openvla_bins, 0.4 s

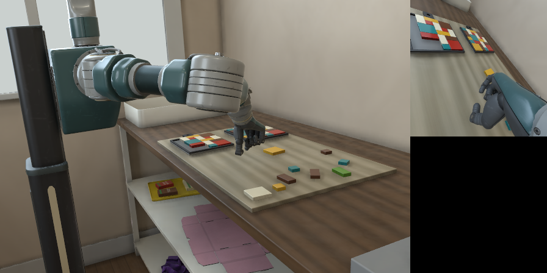R 118 51 1152, 2 96 29, 49 -26 83, 15, tips 18 26 106, 18 68 107, 6 43 74, -10 40 66, -21 39 60. Base. Camera 400, -7 -96 -25

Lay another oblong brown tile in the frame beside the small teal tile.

163 142 78 128 183 140 39 128 128 128 128 128 128 128 128 128 128 128 128 128 128 128 128 128 128
